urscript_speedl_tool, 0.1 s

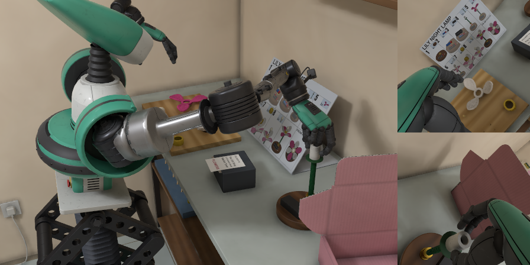R 299 628 1056, 0 100 -1, 70 -1 -72, 34, tips 15 22 124, 23 71 125, 6 71 125, -10 40 62, -21 40 56. L -166 512 1486, 0 100 -1, -100 0 -5, 96, tips 15 12 123, 21 -106 124, 4 -106 125, -13 -107 122, -28 -104 102. Base. Camera 1649, -2 47 88, 100 4 0

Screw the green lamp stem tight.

speedl(in_tool([0.007, -0.005, -0.001, 0.03, 0.01, -1.90]), a=5) # right
rq_move(164) # right
set_thumb([0.000, 0.000, 0.000]) # right
set_index([0.000, 0.000, 0.000]) # right
set_middle([0.000, 0.000, 0.000]) # right
set_ring([0.000, -0.002, 0.013]) # right
set_little([0.005, -0.008, 0.010]) # right
speedl(in_tool([0.000, 0.000, 0.000, 0.00, 0.00, 0.00]), a=5) # left
rq_move(0) # left
set_thumb([0.000, 0.000, 0.000]) # left
set_index([0.000, 0.000, 0.000]) # left
set_middle([0.000, 0.000, 0.000]) # left
set_ring([0.000, 0.000, 0.000]) # left
set_little([0.000, 0.000, 0.000]) # left
set_base([0.000, 0.000, 0.00])
